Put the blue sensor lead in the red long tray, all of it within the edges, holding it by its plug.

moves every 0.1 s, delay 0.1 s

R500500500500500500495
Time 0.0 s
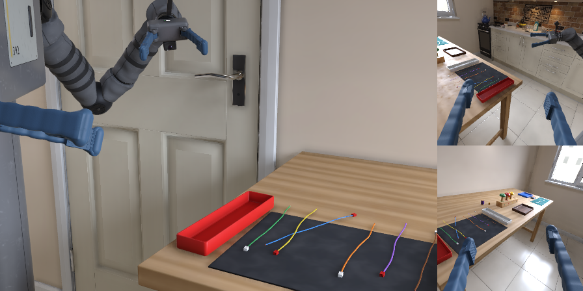C515 R466529382597522508515467407124e337557406 L473518539518528406402508484124e406559624

R507503504500500502500
R519508510499499505488
R534513518498498509500
R545518524498498512493
R552521529498498514500
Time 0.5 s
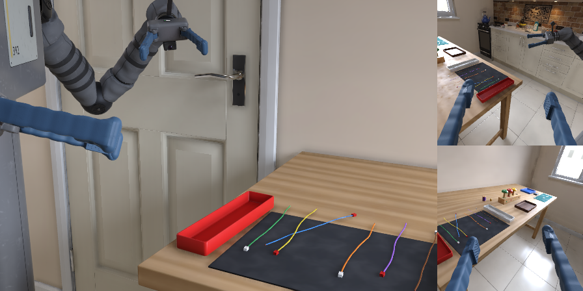C515 R473532385596528510519467407107e340556401 L473518539518528406402508484124e406559624

R556522531498497516492
R558523533497497516500
R557524535497497516491
R555524538497498516500
R553524541497498516491
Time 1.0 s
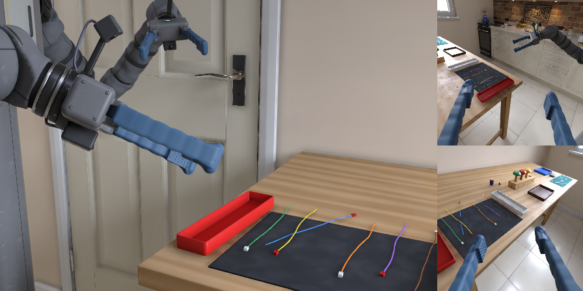C515 R496542399587548513530470409088e364549378 L473518539518528406402508484124e406559624

R549523541497498515500
R544521538497498514500
R539520535498498513492e572458482
R536519531498498512500e567473495
R535518529498498511500e563493509
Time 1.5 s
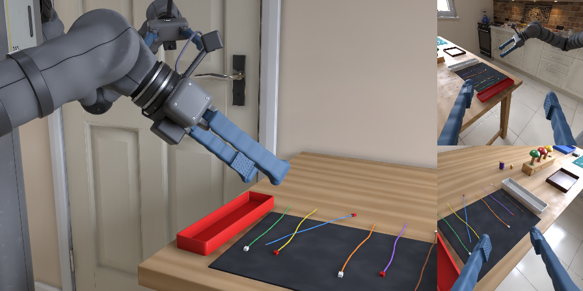C515 R516551415575565513538474411071e397534364 L473518539518529406402508484124e406559624

R535518531498498511491e562509522
R537520539498497513500e568516532
R539522548498497514490e574508537
R539524554498496516500e576495539
R538525556497496517491e575483539
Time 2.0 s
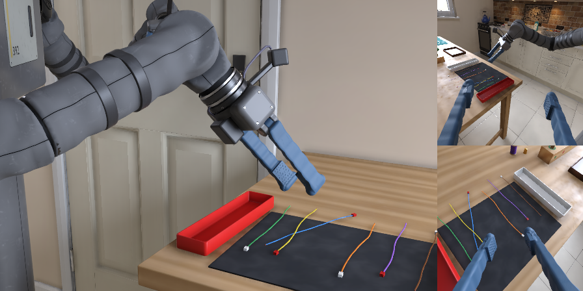C515 R531560430561578513545479413052e424535372 L473518539518529406402508484124e406559624

R536525556497496517500e572475542
R535525556497497517491e568471546
R535524556497497517500e564470553
R535525555497497517491e560472562
R536525555498497516500e555478572
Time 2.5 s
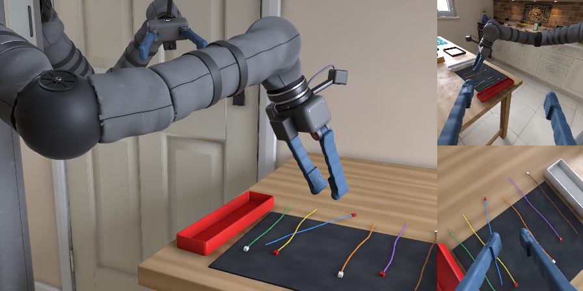C515 R546570453539591512554488417028e454526390 L473518539518529406402508484124e406559624

R536526553498497516500e548483582
R534528548498497514497
R530531541498497512500
R524530531499498509500
R518527523499499507500
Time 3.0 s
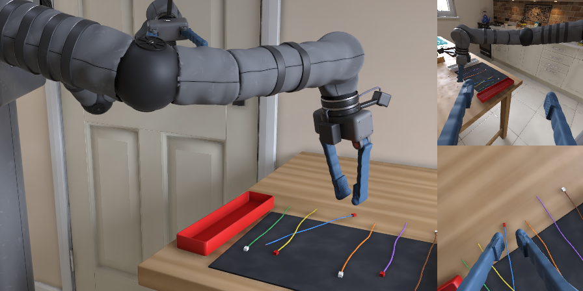C515 R561582473518598510559498419021e474518423 L473518539518529406402508484124e406559624

R510518514
hold
R501504502500500500500
hold
hold
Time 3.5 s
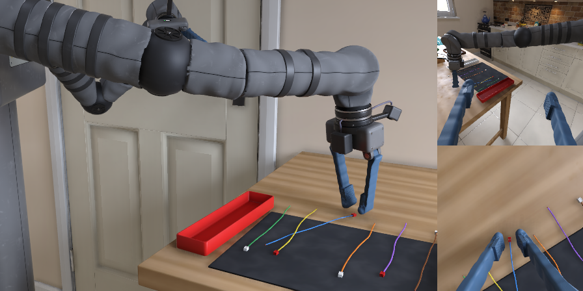C515 R564587477513599510560500420021e477515442 L473518539518528406402508484124e406559624

R500501501500500500495
R500502501500501500500
R500504502500503500500
R499506502500505500500
R499507502500506500500
R500507501500505500500
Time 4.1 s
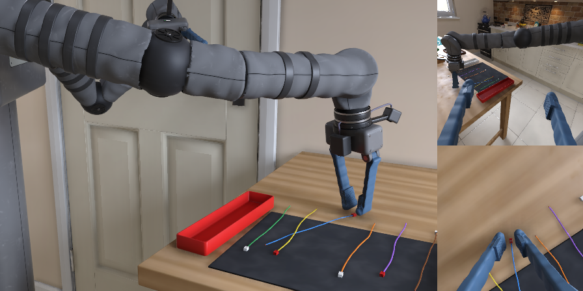C515 R564589478513599509557500418016e477516442 L473518539518528406402508484124e406559624

R500507501
R500507500
R500507500
R500500500
hold
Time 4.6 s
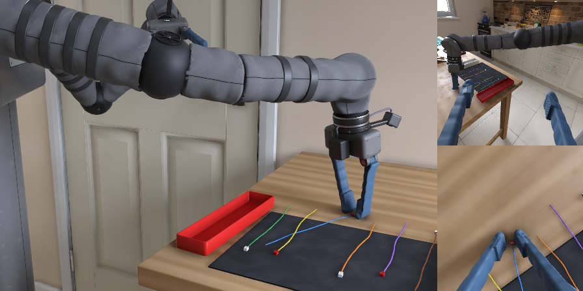C515 R564590478514599509554500416016e477517443 L472518539518528406402508484124e406559624

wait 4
R500502499
R500504499500500500483
hold
R500505499
hold
hold
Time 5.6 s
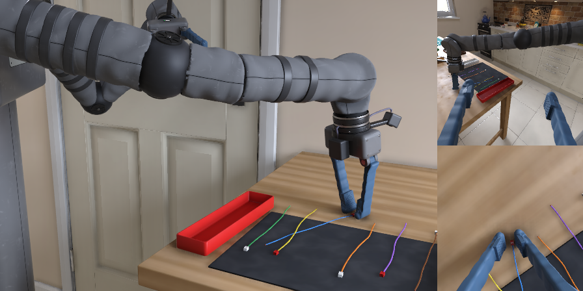C515 R564590478514599509554500416016e477517444 L473518539518528406402508484124e406559624

hold
hold
hold
R500497500500500499500
R500491500501500497500
R500482500503500495500
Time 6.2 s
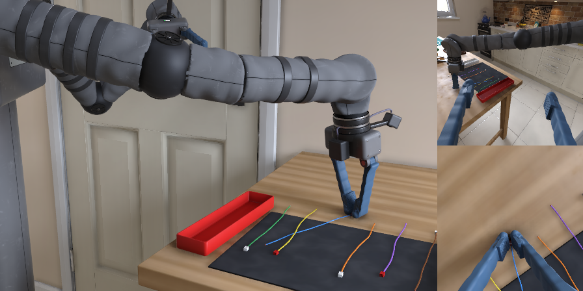C515 R564591478514599509554500416003e477517443 L473518539518528406402508484124e406559624

R499474499505500493500
R499467499507500491500
R498460498508500489500
R498451498510500486500
R498445497511500484500
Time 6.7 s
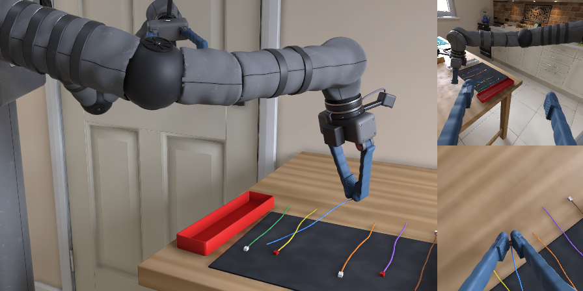C515 R564580478525596515553499415003e475518427 L473518539518528406402508484124e406559624

R498443496511499484500e483504454
R498443495511499485500
R498446495509499487500
R498451495508500489500
R498456496506500491500
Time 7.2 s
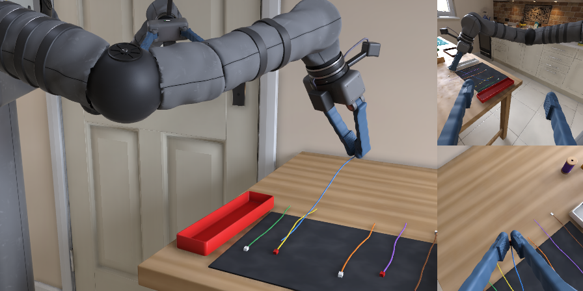C515 R563557476545585528554500416003e468519409 L473518539518528406402508484124e406559624

R497462497504500494500
R495467497503499496500
R491473497502498498500
R485477496501497499500
R479480496500496500500
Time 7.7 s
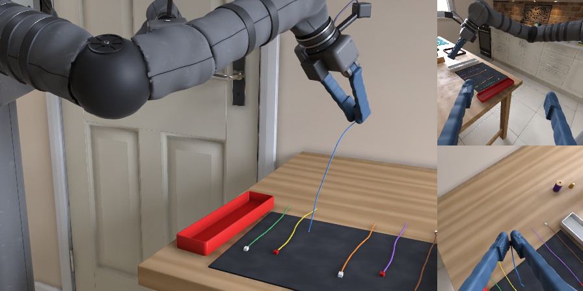C515 R561542474552579533554500416003e466516402 L473518539518528406402508484124e406559624

R473482496500495500500
R468484496500494501500
R464486495500493501500
R460487496500492501500
R457489495500492500500e483500477
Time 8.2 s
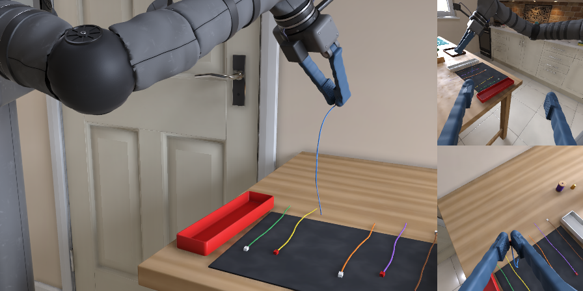C515 R550534473550578537560500420003e462513394 L473518539518528406402508484124e406559624

R456490495500492500500
R456492495500492501500
R456494495500491501500
R456495495500491501500
R456497495500491501500
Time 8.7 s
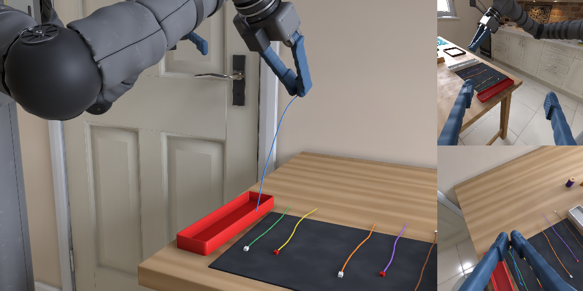C515 R532530471546578542568499427003e454513384 L473518539518528406402508484124e406559624

R457498495500492501500
R459500495500492501500
R462501495500493501500
R467501496500493501500
R473501497500494501500
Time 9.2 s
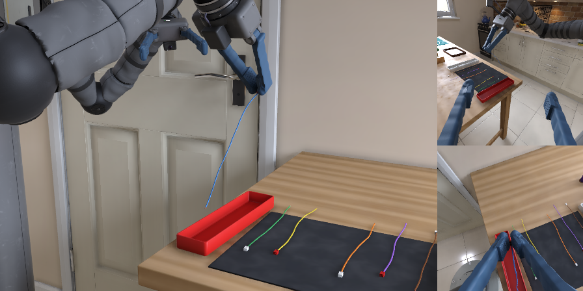C515 R515529469541578547576499435003e445512376 L473518539518528406402508484124e406559624

R478500498
R484500498500497500500
R489500499500498500500
hold
hold
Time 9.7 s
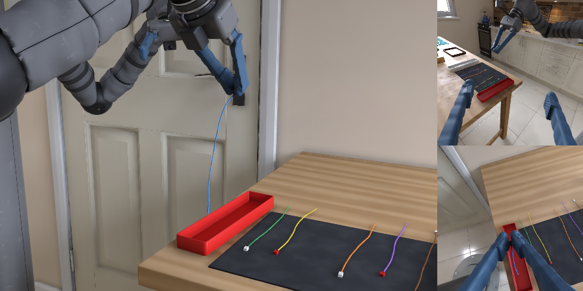C515 R506529468538579549580499440003e439512372 L473518539518528406402508484124e406559624

hold
hold
hold
hold
hold
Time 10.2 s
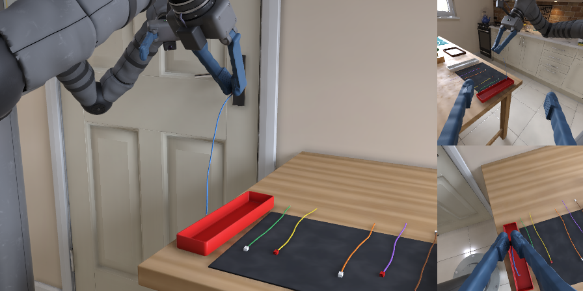C515 R505529468537579549580499440003e439511371 L473518539518528406402508484124e406559624

hold
hold
hold
hold
hold
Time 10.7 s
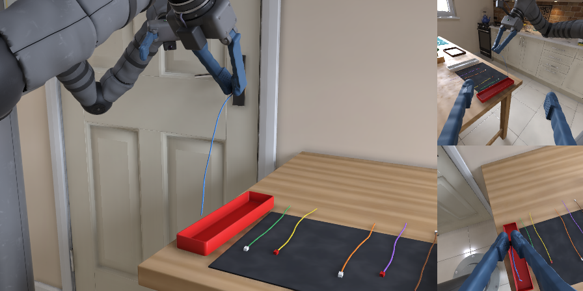C515 R505529468537579549580499440003e439511371 L473518539518528406402508484124e406559624

hold
hold
hold
R501504499
R501509500
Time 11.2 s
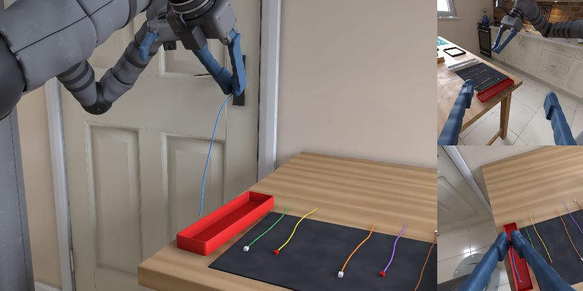C515 R505529468537579549580499440003e439511371 L473518539518528406402508484124e406559624

R503516501
R505521504
R508529508
R510535513
R512543517
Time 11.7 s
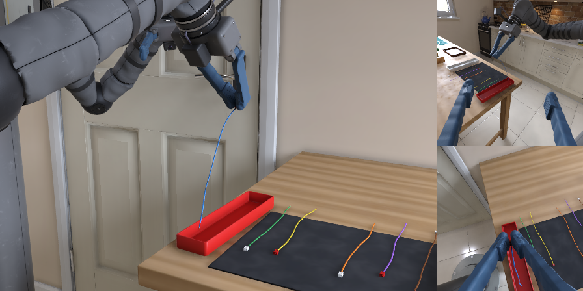C515 R508537469537579549580500440003e439514372 L473518539518528406402508484124e406559624

R514548521
R514553524500500500500
R514556526
R513557526
R511558524
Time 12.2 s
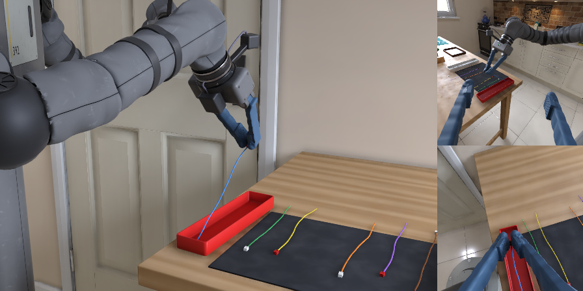C515 R513558478537579549580500440003e442525379 L473518539518528406402508484124e406559624

R509555520
R506552516
R504546512e495526515
R502539509
R501530506
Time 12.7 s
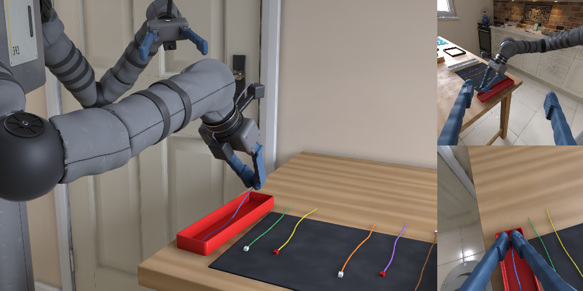C515 R517579486537579549580500440003e443537386 L473518539518528406402508484124e406559624

R500523503
R500516502
R500511501
hold
hold
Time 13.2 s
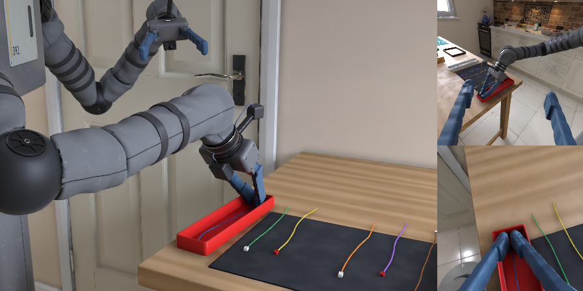C515 R517588487537579549580500440003e441542389 L473518539518528406402508484124e406559624

hold
hold
R500500500500500500510
R500500500500500500505
hold
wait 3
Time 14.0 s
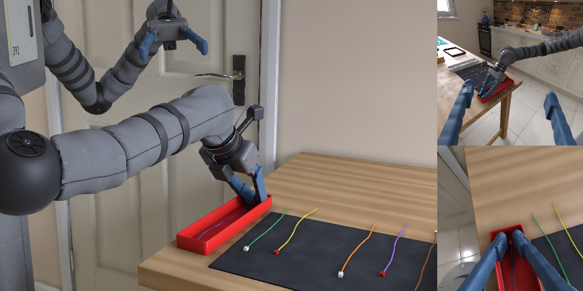C515 R517588487537579549580500440011e441542389 L473518539518528406402508484124e406559624

R500494500
R500483500
R500470500
R499460500500502500500
R497453501501504499520
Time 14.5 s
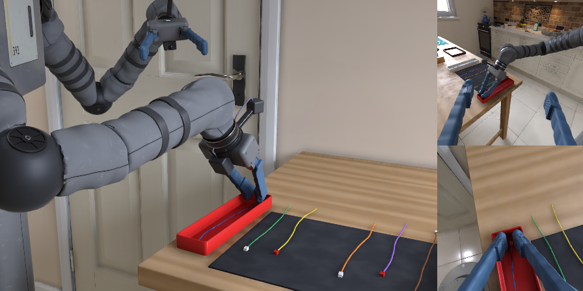C515 R517583487537579549580500440011e442540388 L473518539518528406402508484124e406559624

R495449502501507499500
R493449503501508499540
R492453503501509499539
R493459503501509499530
R494466503502508499500
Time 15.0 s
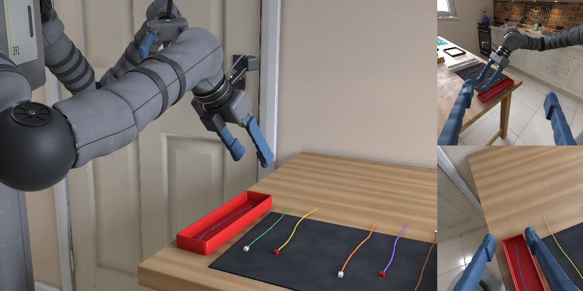C515 R515563488543577547574499433055e446533387 L473518539518528406402508484124e406559624

R496476502501506499500
R497487502
hold
hold
hold
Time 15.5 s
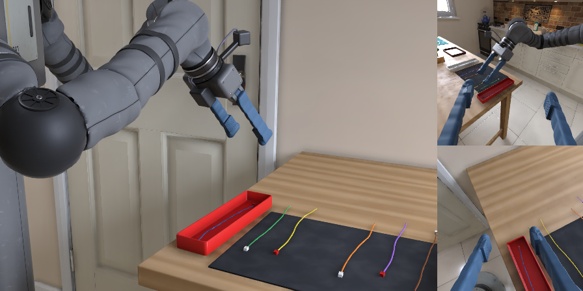C515 R513554489547576544569499427070e449530388 L473518539518528406402508484124e406559624

R500500500
hold
hold
hold
hold
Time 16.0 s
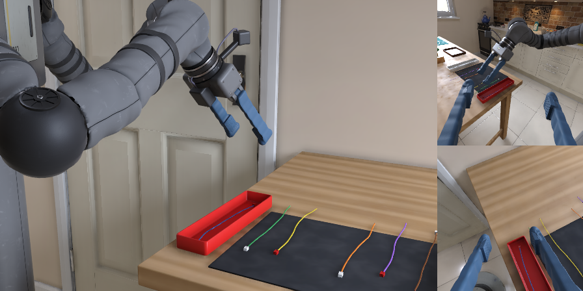C515 R513554489547576544569499427070e449530388 L473518539518528406402508484124e406559624

hold
hold
hold
hold
hold
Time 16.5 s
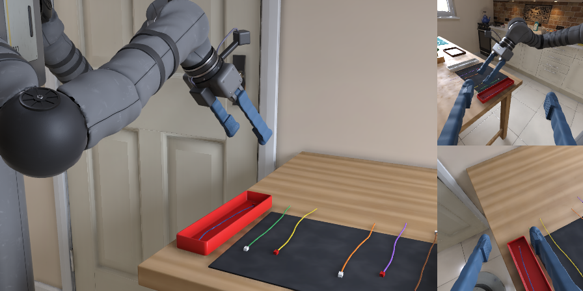C515 R513554489547576544569499427070e449530388 L473518539518528406402508484124e406559624

done
